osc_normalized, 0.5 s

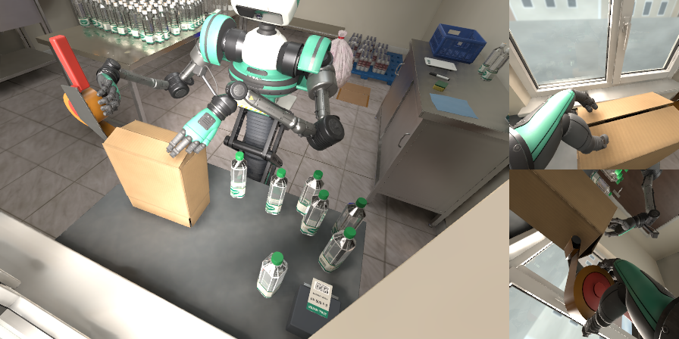R 571 -344 365, 100 4 3, -4 100 -2, 96, tips 3 -13 121, 22 108 122, 4 106 123, -14 101 121, -29 91 108. L 561 -35 333, 15 -57 -81, -99 -13 -9, 55, tips 19 -13 124, 24 -82 125, 8 -84 124, -10 -40 66, -21 -39 60. Base. Camera 974 341 792, -66 -23 -72, -40 91 8

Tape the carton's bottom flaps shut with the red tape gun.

[-0.001, 0.040, -0.006, 0.002, -0.012, 0.009, -0.86, 0.000, 0.000, 0.000, 0.000, 0.000, 0.000, 0.000, 0.000, 0.000, 0.000, 0.000, 0.000, 0.000, 0.000, 0.000, 0.000, 0.000, 0.000, 0.000, 0.000, 0.000, -0.20, -0.030, 0.012, -0.005, 0.000, 0.000, 0.000, -0.003, 0.011, 0.001, 0.000, 0.000, 0.000, 0.000, 0.000, 0.000, 0.000, 0.000, 0.000]
